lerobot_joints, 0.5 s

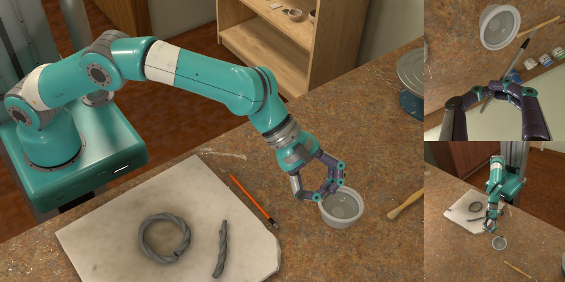R joints -33 47 47 -22 48 -55, 629 340 127, 65 29 -71, 2 92 39, 0, tips 0 -6 108, 10 -1 107, -10 5 109. Torso joints 496. Camera 952 -73 791, -59 34 -73, 54 84 -4
{"j1.pos": -33.1, "j2.pos": 47.2, "j3.pos": 47.3, "j4.pos": -22.5, "j5.pos": 48.0, "j6.pos": -54.8, "grip.pos": 0, "thumb_x.pos": 0.0, "thumb_y.pos": -6.1, "thumb_z.pos": 107.8, "index_x.pos": 9.7, "index_y.pos": -1.4, "index_z.pos": 107.2, "middle_x.pos": -9.7, "middle_y.pos": 5.5, "middle_z.pos": 109.2, "t1.pos": 496.4}

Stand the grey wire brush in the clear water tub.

{"j1.pos": -33.6, "j2.pos": 50.7, "j3.pos": 44.7, "j4.pos": -31.9, "j5.pos": 44.6, "j6.pos": -58.2, "grip.pos": 0, "thumb_x.pos": 0.0, "thumb_y.pos": -3.1, "thumb_z.pos": 105.9, "index_x.pos": 9.7, "index_y.pos": -0.4, "index_z.pos": 106.2, "middle_x.pos": -9.7, "middle_y.pos": -2.5, "middle_z.pos": 104.2, "t1.pos": 496.4}
